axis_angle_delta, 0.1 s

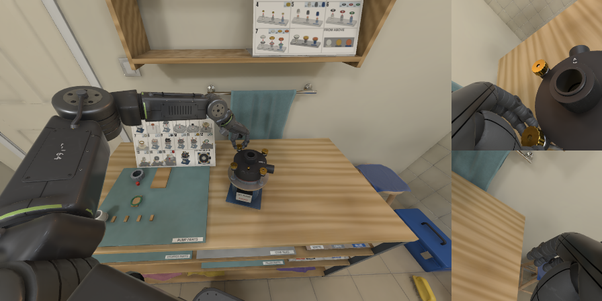R 419 -385 383, 0 0 -100, 100 0 0, 81, tips 13 -10 103, 18 89 104, 3 90 105, -11 90 102, -24 88 86. L 584 115 228, -1 3 -100, -61 79 3, 17, tips 13 -25 104, 20 -54 105, 5 -54 106, -8 -34 48, -18 -34 43. Base. Head 18 42. Camera 133 25 616, 71 23 -67, 31 -95 0

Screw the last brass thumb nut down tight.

right position: 0.0 0.0 0.0
left position: 0.1 -0.1 0.0; rotation: -0.04 0.00 -1.00 34.8; gripper: 0.2; thumb: 0.0 -2.0 -0.8; index: -0.1 0.9 -0.3; middle: 0.0 1.2 -0.6; ring: -0.1 -0.1 -0.1; little: 0.0 0.0 0.0
base: 0.0 0.0 0.0
